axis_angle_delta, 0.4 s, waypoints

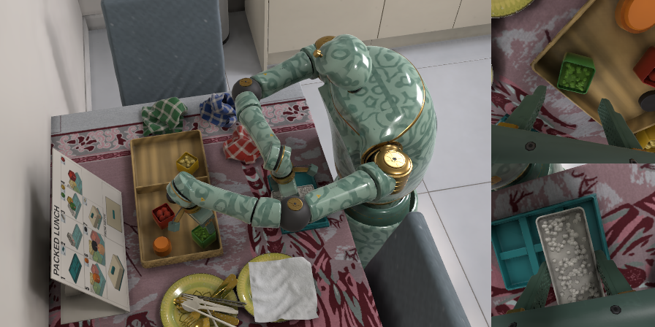R 372 141 102, -27 2 -96, 10 100 0, 56. L 657 158 111, -18 -10 -98, 48 -88 0, 70. Base. Camera 768 1131 1629, -15 -60 -79, -97 26 -1

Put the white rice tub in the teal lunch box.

right position: -2.1 2.3 -2.5; rotation: 0.03 -0.01 1.00 1.3; gripper: 5.0
left position: 0.0 0.0 0.0
base: 0.0 0.0 0.0
